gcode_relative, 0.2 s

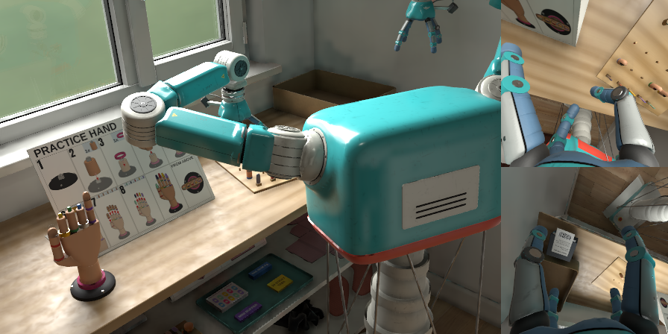R 438 -324 328, 0 0 -100, 0 100 0, 126, tips 0 -73 123, 72 0 123, 0 72 123, -72 0 123. L 357 289 172, 1 1 -100, 100 -6 1, 28, tips 0 21 123, 96 0 108, 0 -20 123, -96 0 108. Base. Camera -936 692 797, 84 -28 -46, -35 -93 -7

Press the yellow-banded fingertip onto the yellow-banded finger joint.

T1 G91 G1 X0.4 Y0.0 Z-0.1
T2 G91 G1 X19.5 Y-40.7 Z-10.9 A0.0 B0.3 C-0.8 S28.0
